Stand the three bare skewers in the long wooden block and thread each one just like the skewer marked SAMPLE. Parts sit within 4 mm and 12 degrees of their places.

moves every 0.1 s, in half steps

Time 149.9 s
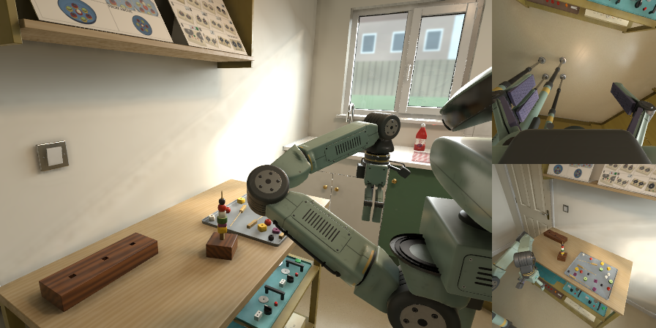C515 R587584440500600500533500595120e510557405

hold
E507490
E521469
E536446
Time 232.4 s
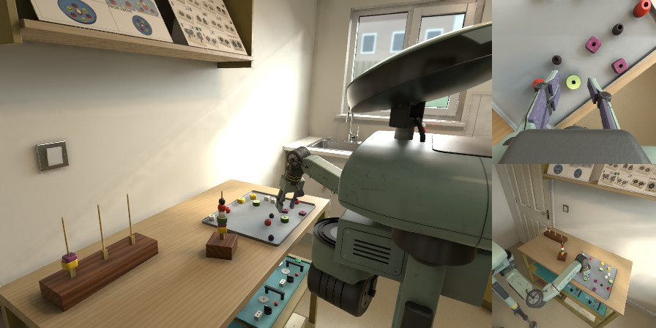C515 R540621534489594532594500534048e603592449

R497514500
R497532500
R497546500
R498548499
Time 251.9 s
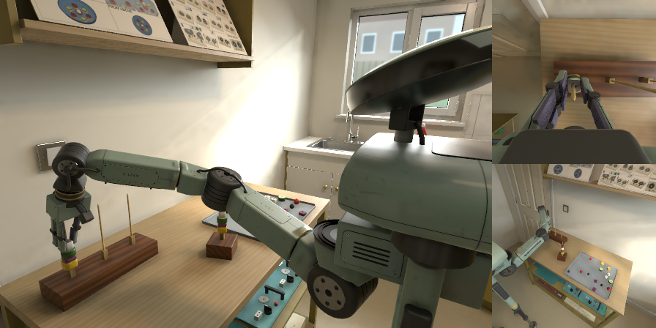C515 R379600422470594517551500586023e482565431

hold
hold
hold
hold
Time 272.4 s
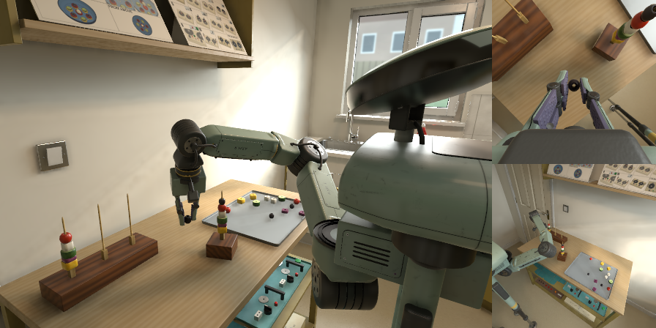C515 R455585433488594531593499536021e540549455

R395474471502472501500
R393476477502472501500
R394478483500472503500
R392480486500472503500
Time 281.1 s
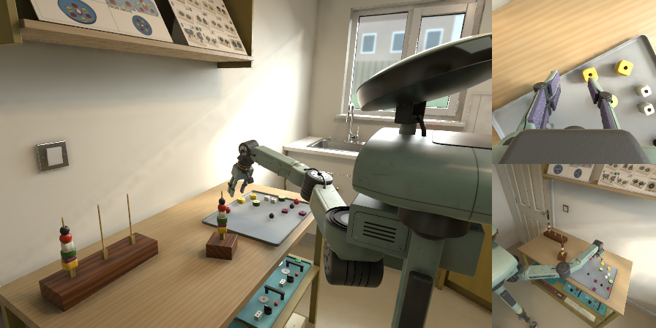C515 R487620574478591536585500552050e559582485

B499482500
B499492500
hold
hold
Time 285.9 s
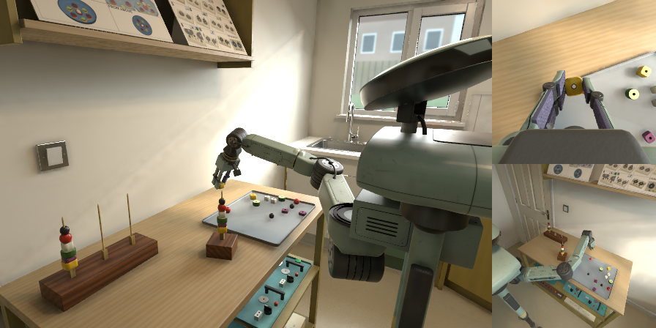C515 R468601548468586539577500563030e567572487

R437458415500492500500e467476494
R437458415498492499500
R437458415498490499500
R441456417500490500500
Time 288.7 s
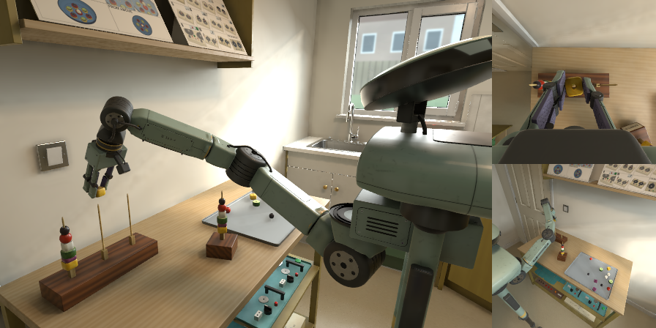C515 R392570444457587525551500586030e498554449

hold
R497518500
R496534502
R496540502
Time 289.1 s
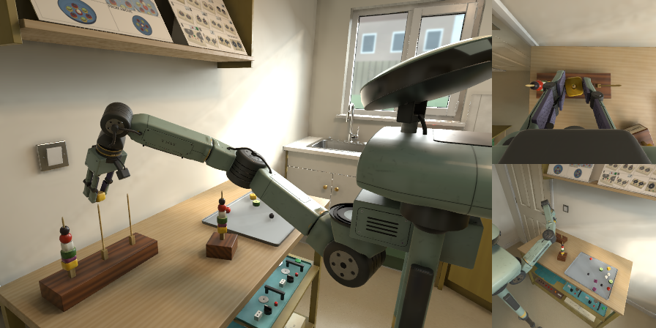C515 R392574444457587525551500586030e498556450

R499534502
R500538500e501526518
R500548500
R500566500
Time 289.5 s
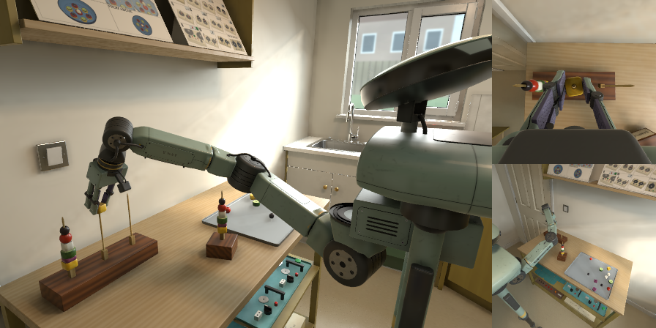C515 R392584444457587525551500586030e499561454

R500574500
R500580500
R500580500
R502580501
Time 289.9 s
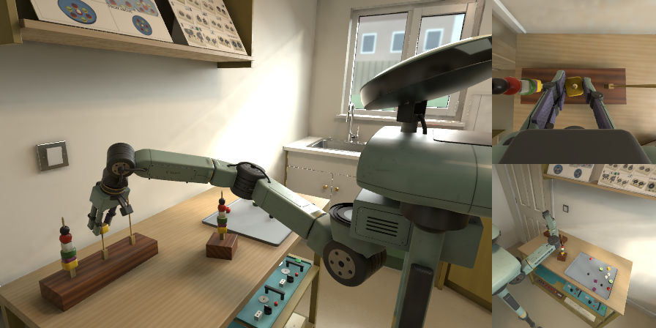C515 R392599444457586526551500586030e500569459

R501578498
R498562499
R500542500
R502522501
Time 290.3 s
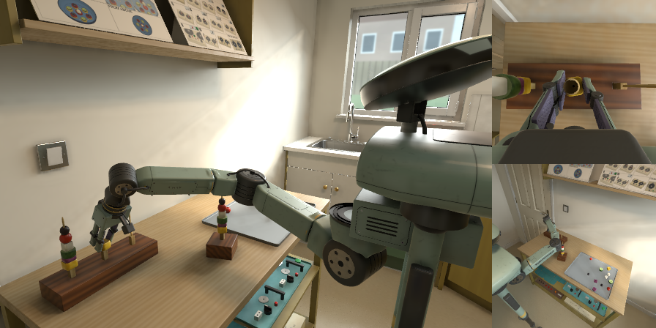C515 R392613444457587525551500586030e500575462

hold
hold
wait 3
R498498499
hold
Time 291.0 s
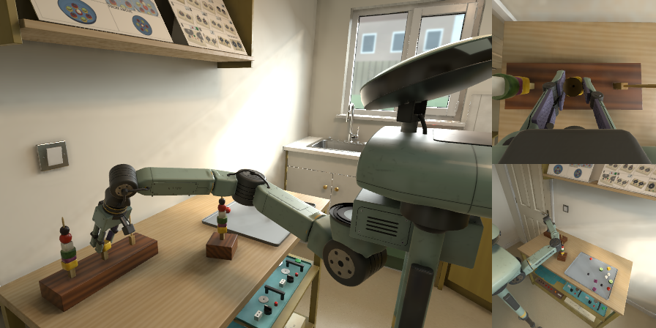C515 R392613444457587525551500586030e500575462

hold
hold
R500500500500500500513
hold
hold
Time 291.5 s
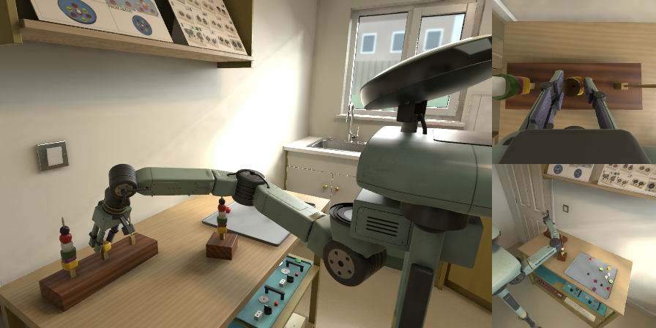C515 R391613444457587525551500586036e500575462

hold
hold
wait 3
R519488489500502500500
R540472478500504500500
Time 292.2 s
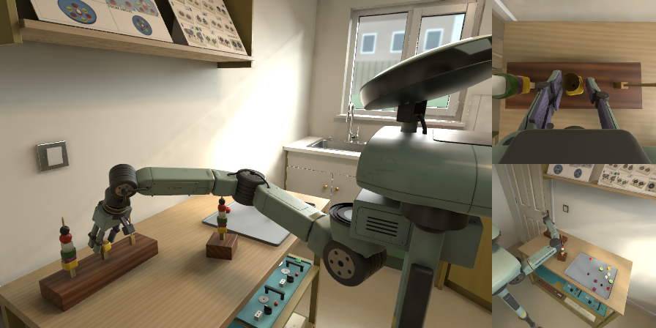C515 R393612443457587525551500586043e501575463

R562454470500506500500
R577446474498510499500e535470520
R583440502498514499500e544470525
R581442536498518496500e552470528
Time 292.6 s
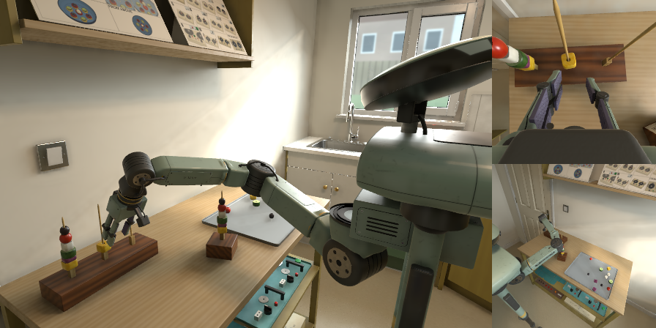C515 R406603438458586527556501583043e509568467

R581442559498522496500
R577446564498522496500
R575446567498522496500
R575444570498522496500
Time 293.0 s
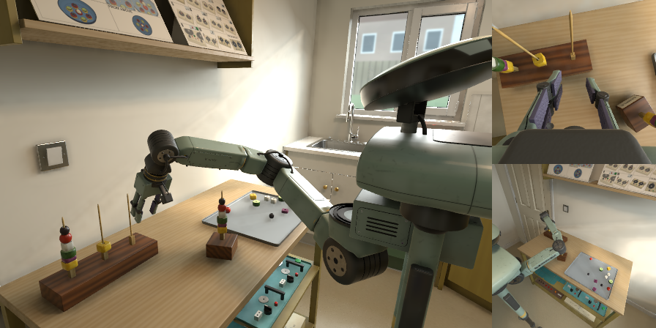C515 R425589452465587533569501572043e522562474

R575446567497522498500
R575448567498522499500e558482518
R578452569500522497500
R580458573498522496500
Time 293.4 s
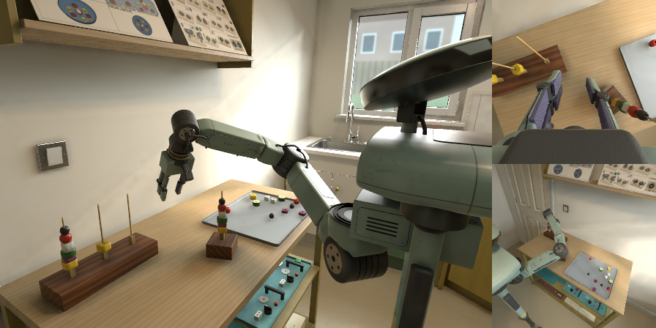C515 R439579464470588537578501562043e536557478

R580470573497524498500
R583482576497524498500
R586498575498524496500
R584512574498524496500
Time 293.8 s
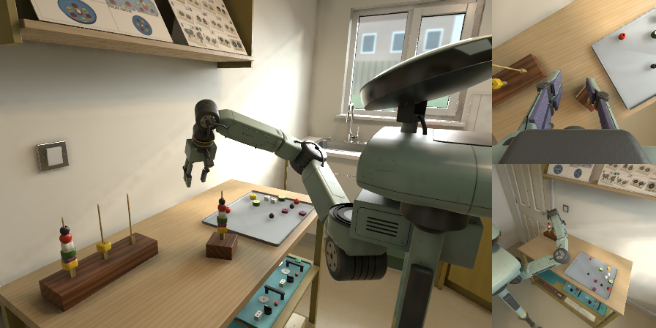C515 R458574482479589539588501547043e551556481

R583526573498522499500e572526519
R579534571498522499500e577516510
R577542571498522499500e582502499
R578544569498522499500
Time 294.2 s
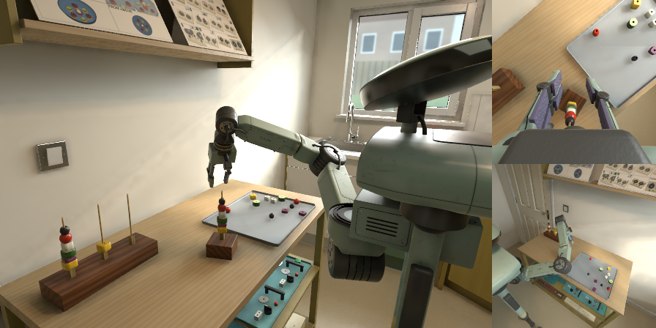C515 R474580495485590541594500533043e568559483

R578546569498520499500
R576546568497520498500
R576544568497522498500
R578546569497522500500
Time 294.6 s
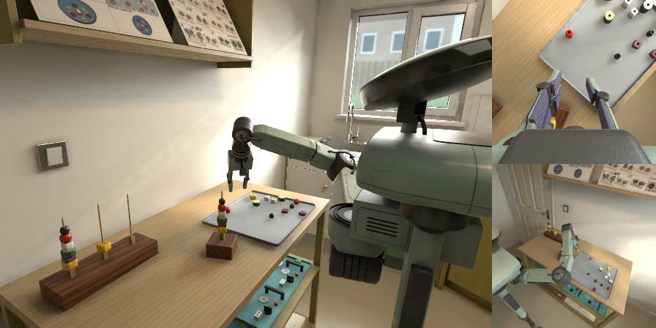C515 R492591512493591541599500516043e582565483

R576546568497520500500e562508486
R578546569498520499500e558500482
R578542569498522499500
R576544568498520499500
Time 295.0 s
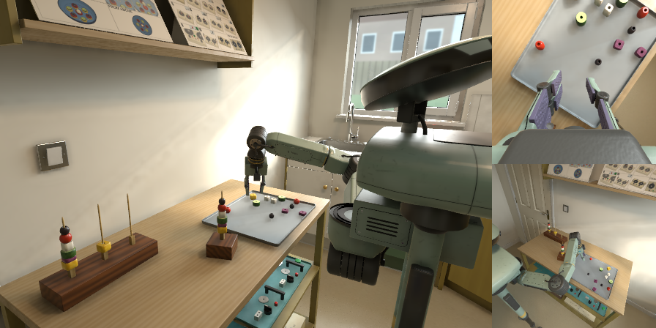C515 R509601527499592540600500501043e594568480

R578546569498520499500
R576544568499520502500
R576544565499522502500
R576546568500522500500
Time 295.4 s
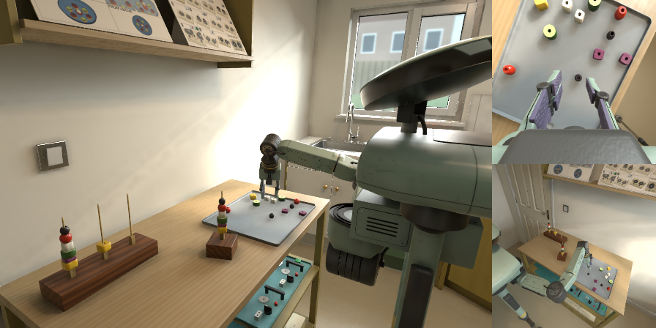C515 R526610542505592538599501485043e601573479

R576546568498520499500
R572542564498518499500
R559532552500516500500
R540522534500510500500
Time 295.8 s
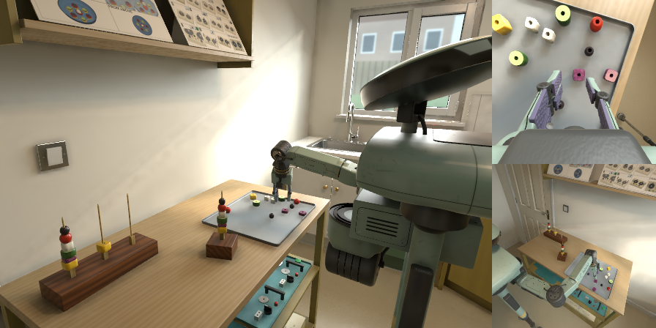C515 R541619555510593536596500472043e604578478

R519510518
hold
R500500500
hold
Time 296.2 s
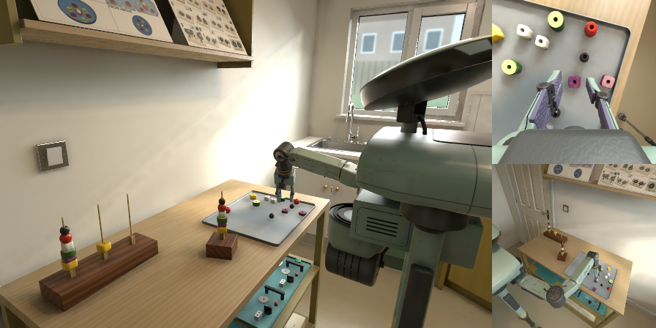C515 R543621557511593535595500470043e605578478

hold
R500514500
R500530500
R501544498e506530502
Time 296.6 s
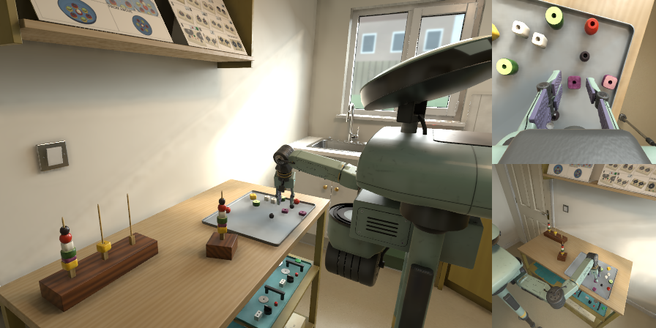C515 R543625557511593536595500470043e605580478

R501548498
R500542500
R500532500
R500516500
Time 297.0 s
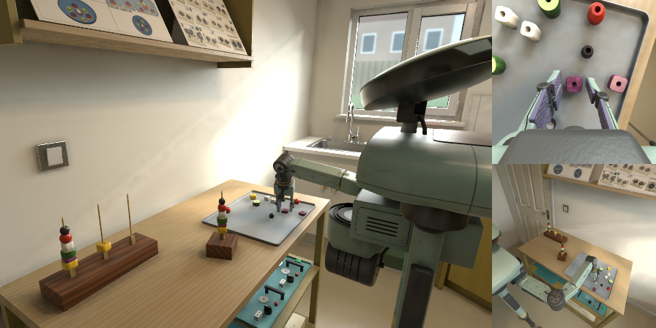C515 R543633557511593536595500470043e606585478

hold
hold
R498500499500498500484
hold
R500500500
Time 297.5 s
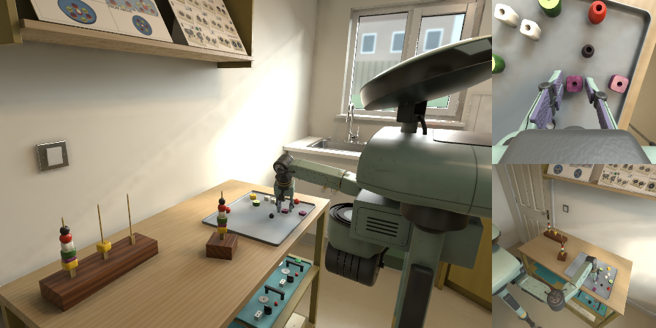C515 R543633557511593536596500471039e606585478

hold
hold
hold
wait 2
R500476500
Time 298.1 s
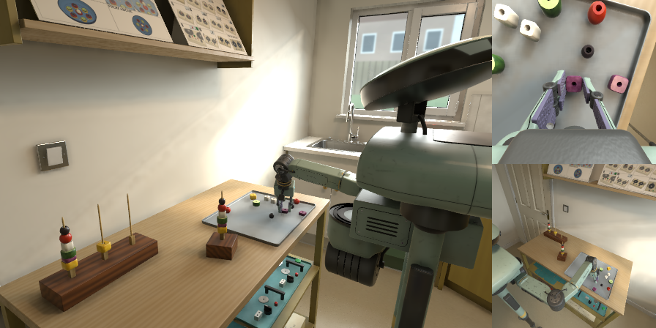C515 R543633557511593536596500471029e606585478

R498450499500496500500
R486426489500490500500
R470416476500488500500
R445426459500484500500
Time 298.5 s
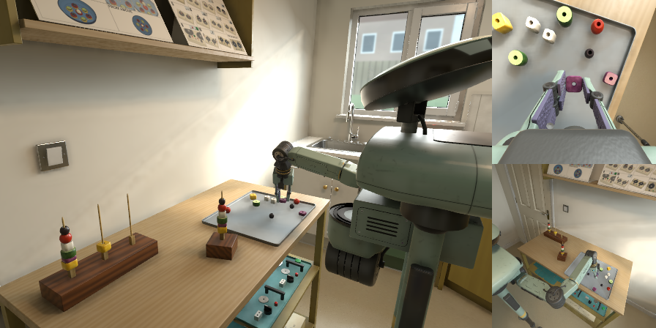C515 R539617554508593537598500478029e605578478

R428446446500480500500
R421460442500480500500
R418464440500480500500e469482511
R416462439500480500500e466484511
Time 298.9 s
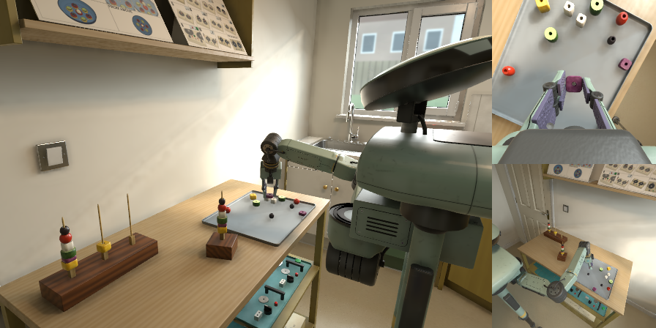C515 R524609543503593538600500491029e600572479

R417462437499478502500e463482511
R420464439497480500500e461480510
R419462438500480500500e453478511
R416464439500480500500
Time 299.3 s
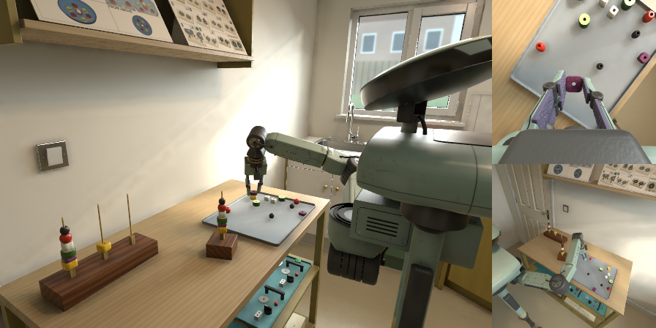C515 R504600527497593538600500508029e591568481

R419464441500480500500
R418462440500478500500
R420462439499480502500
R417460437499480502500
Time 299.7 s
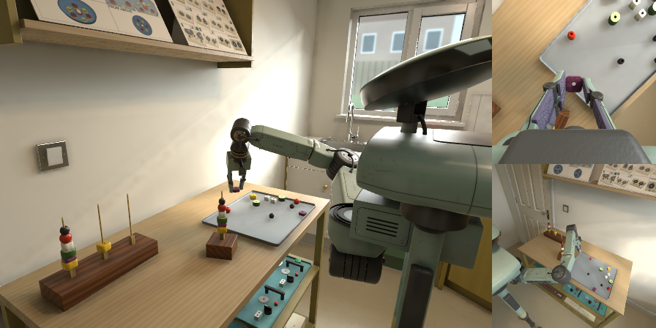C515 R487592514491593537597500523029e579563483

R419464438500480500500
R416462439500478500500
R418462440500478500500
R419464438500478500500
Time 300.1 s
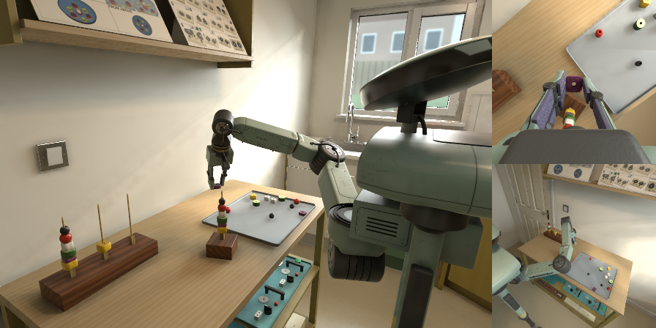C515 R469584501486593535592500538029e565557482

R417466437499478502500
R416468439499480502500
R416470439500480500500
R416474436502478501500
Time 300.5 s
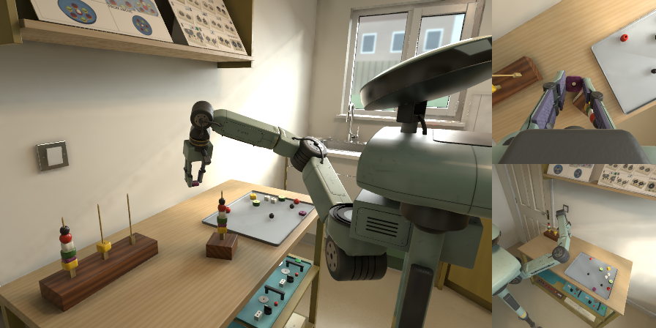C515 R451577488481593532585500552029e549553479

R414476435502478501500
R414478435502480501500
R413480433499480502500
R413484436499478502500
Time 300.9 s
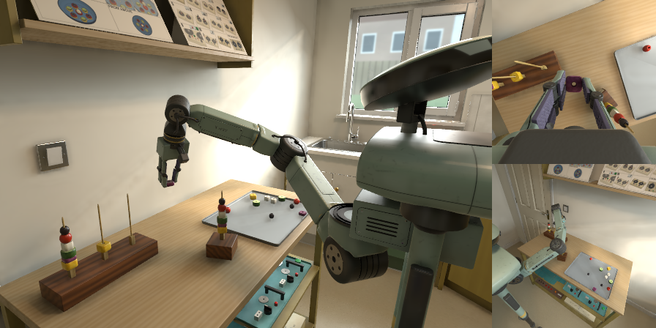C515 R435573476477593529578500563029e532550472

R413486436502478501500
R411488435502478501500
R414490435500478503500
R413492436500480503500
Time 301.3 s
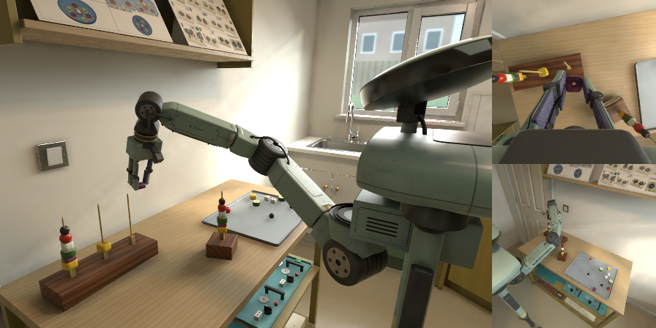C515 R414570460472593524565500576029e514550462

R413496436500480503500
R411500435502480501500
R418500440502480501500
R436500452502484501500
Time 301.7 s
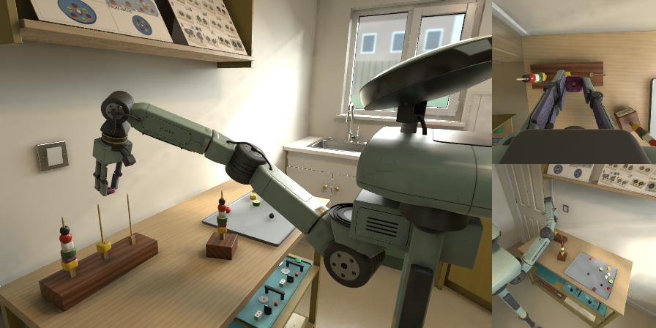C515 R396570447469593520554500584029e498551446

R455500467500490503500
R477500487500494503500
hold
R499500502
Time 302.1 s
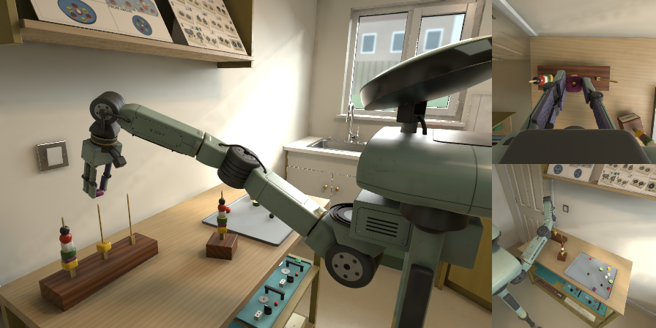C515 R392570444468593519550500586029e493552439

hold
hold
hold
hold
R502520501
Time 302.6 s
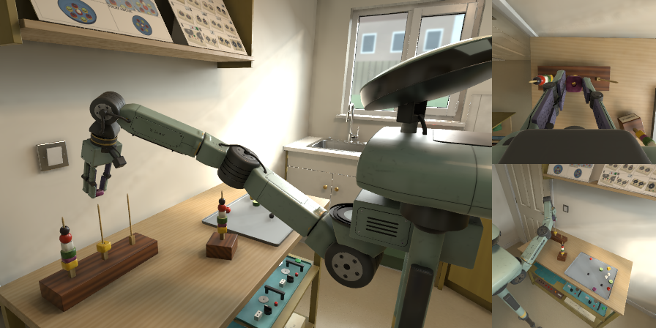C515 R392570444467593519550500586029e493552439

R502538501
R500544503
R499538502
R500544500
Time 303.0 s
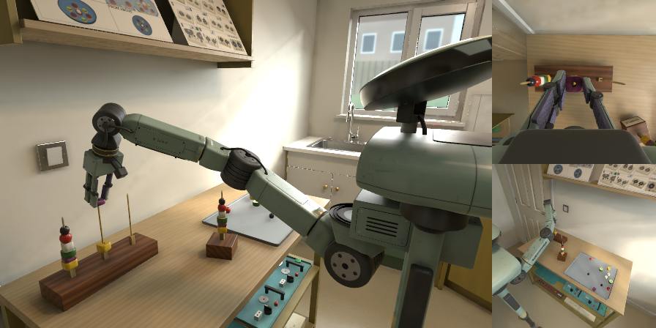C515 R392578444467593519550500586029e495555445

R500558500
R501572498502500501500
R501582498502500504500e511544544
R500584500504500508500e517544546
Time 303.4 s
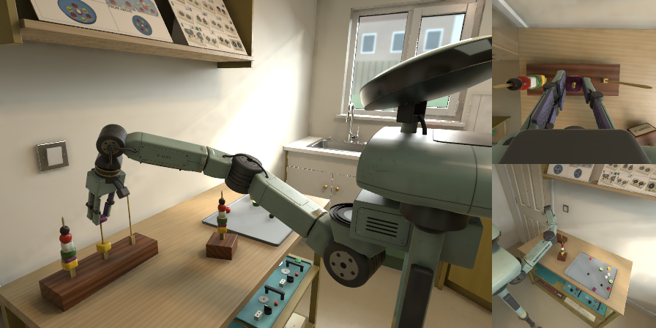C515 R392593444466592520551500586029e497562453

R500584500504500511500
R503568500504500508500
R504548498502500504500
R501526498
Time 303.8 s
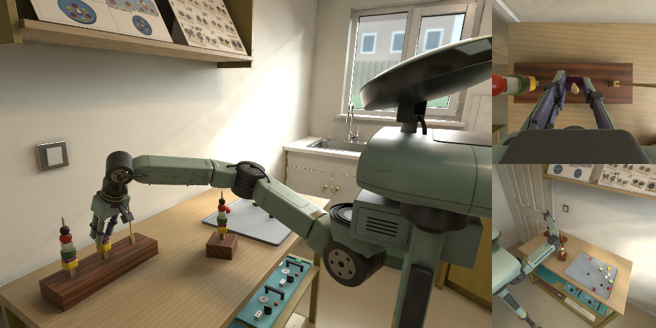C515 R392607444461589523551500586029e500568460

hold
hold
hold
R500500500500500500512
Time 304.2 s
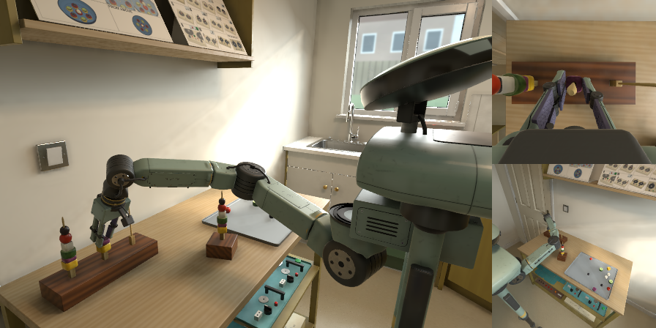C515 R392609443461589523551500586029e500569460

hold
hold
hold
hold
hold
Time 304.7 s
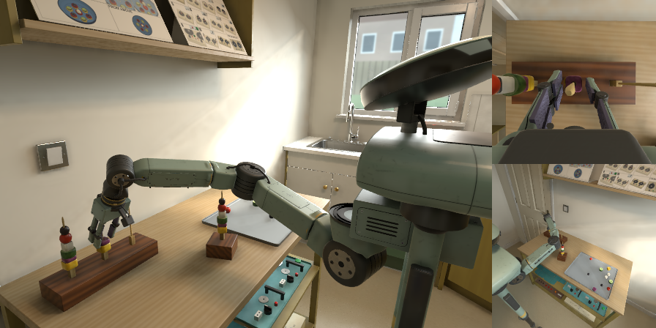C515 R392609443461589523551500586041e500569460

R517488491
R536474480500502500500
R560458476500504500500
R573456482500506497500
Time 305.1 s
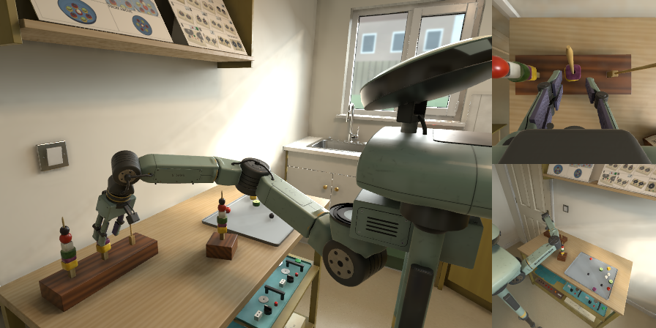C515 R397605441461589523552500586041e504565462

R569472522500510497500
R556494568500512497507
R547508596497512498500
R540512598497512498500
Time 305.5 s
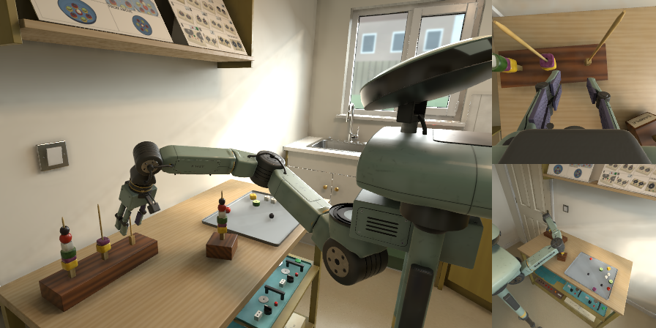C515 R411600448463589526557500582046e516563470

R540514598498512496500
R541514596500512497500
R547514598498512499500e552518534
R551514594498512499500
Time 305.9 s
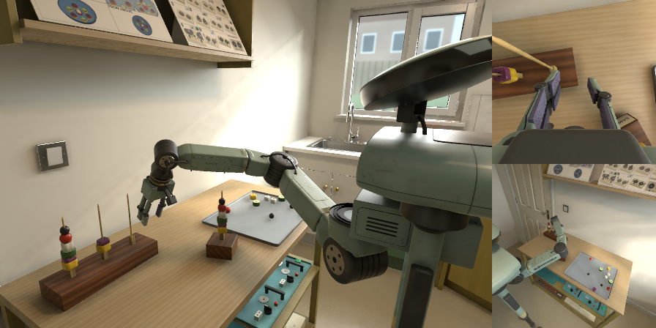C515 R420603470467590528564500576048e527565478

R556514588500512497500
R560512588500512497500
R565512585498512499500
R568514585498512499500
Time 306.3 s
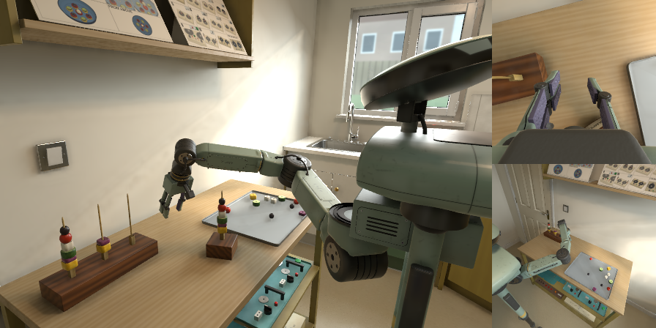C515 R434606491471591529572500570048e541568483

R569514580498512499500
R569514577500510497500
R572514580500512497500
R570514579498512499500
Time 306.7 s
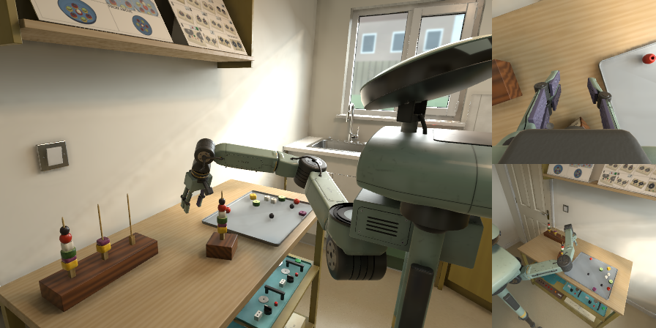C515 R449609508474592531577500564048e554570486

R572514580498512499500e552518508
R570512579497512498500
R569512577498512499500
R570514579498512499500
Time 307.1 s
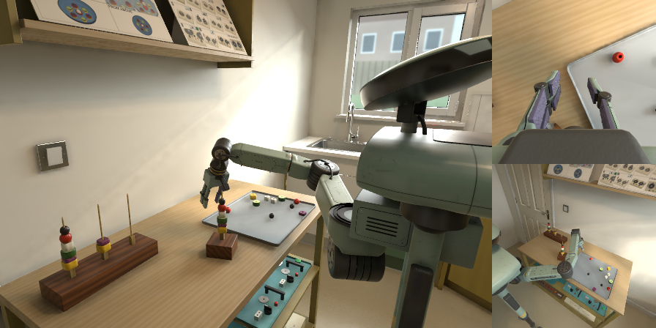C515 R465612525478592531582501557048e565573487

R570514579500512497500
R570514579500512497500
R570512579498510499500
R572512580498512499500
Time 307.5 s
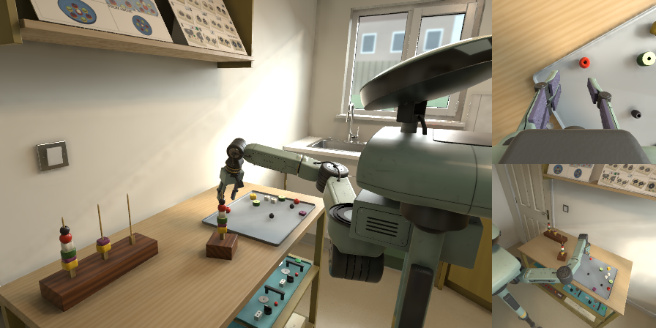C515 R480615542481593532587500550048e573576487

R570514579498512499500
R572514580498512499500
R569514577500512500500
R572514580501512498500
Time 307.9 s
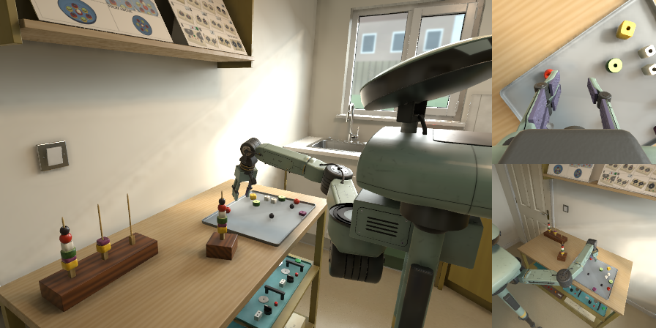C515 R495618559485594532591501542048e576578487

R569512577498512499500
R564510571498510499500
R552510557501508498500
R534508537501506498500
